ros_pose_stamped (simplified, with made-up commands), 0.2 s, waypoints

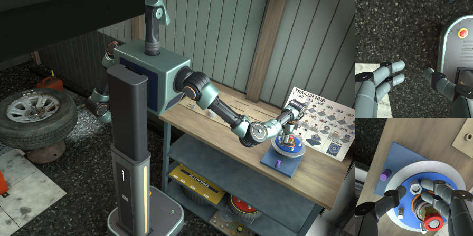R 458 -577 990, 7 5 -100, 86 51 8, 23, tips 0 -21 145, 12 19 147, -12 19 147. L 104 330 594, -2 12 -99, -8 -99 -12, 30, tips 0 24 145, 12 -23 147, -12 -23 147. Base. Camera -843 -799 2028, 64 46 -62, 61 -79 6
right_pose: {position: {x: 0.4579, y: -0.5769, z: 0.9905}, orientation: {x: 0.494, y: 0.869, z: 0.037, w: 0.018}}
right_gripper: {position: 0.0227}
right_thumb: {thumb_x: 0.0000, thumb_y: -0.0206, thumb_z: 0.1454}
right_index: {index_x: 0.0115, index_y: 0.0193, index_z: 0.1466}
right_middle: {middle_x: -0.0115, middle_y: 0.0192, middle_z: 0.1469}
left_pose: {position: {x: 0.1045, y: 0.3303, z: 0.5938}, orientation: {x: -0.997, y: 0.041, z: 0.011, w: 0.061}}
left_gripper: {position: 0.0295}
left_thumb: {thumb_x: 0.0000, thumb_y: 0.0240, thumb_z: 0.1454}
left_index: {index_x: 0.0115, index_y: -0.0227, index_z: 0.1467}
left_middle: {middle_x: -0.0115, middle_y: -0.0227, middle_z: 0.1467}
base: {forward: 0.0000, left: 0.0000, turn_left: 0.000}

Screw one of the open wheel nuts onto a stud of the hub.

right_pose: {position: {x: 0.4592, y: -0.5774, z: 0.9902}, orientation: {x: 0.278, y: 0.960, z: 0.041, w: 0.009}}
right_gripper: {position: 0.0229}
right_thumb: {thumb_x: 0.0000, thumb_y: -0.0207, thumb_z: 0.1451}
right_index: {index_x: 0.0115, index_y: 0.0201, index_z: 0.1460}
right_middle: {middle_x: -0.0115, middle_y: 0.0192, middle_z: 0.1465}
left_pose: {position: {x: 0.1045, y: 0.3305, z: 0.5937}, orientation: {x: -0.997, y: 0.041, z: 0.011, w: 0.061}}
left_gripper: {position: 0.0297}
left_thumb: {thumb_x: 0.0000, thumb_y: 0.0243, thumb_z: 0.1455}
left_index: {index_x: 0.0115, index_y: -0.0230, index_z: 0.1468}
left_middle: {middle_x: -0.0115, middle_y: -0.0230, middle_z: 0.1468}
base: {forward: -0.0002, left: -0.0001, turn_left: 0.000}
